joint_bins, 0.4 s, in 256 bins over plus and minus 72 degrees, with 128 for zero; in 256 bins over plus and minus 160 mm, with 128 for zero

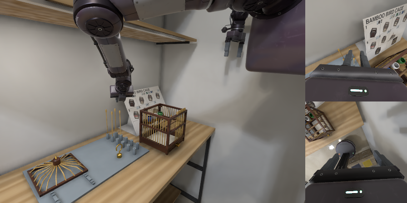R joints -17 139 23 111 -68 42 138, 439 -312 528, 0 0 -100, 0 -100 0, 110. L joints 72 57 -102 85 -13 -16 94, 671 284 264, 74 -17 -65, -22 -98 0, 24. Torso joints 944. Base. Camera -112 544 487, 83 -50 -27, -51 -86 4

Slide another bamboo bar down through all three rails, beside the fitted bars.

128 128 128 128 128 128 128 255 119 121 128 114 136 134 127 56 128 128 128 128
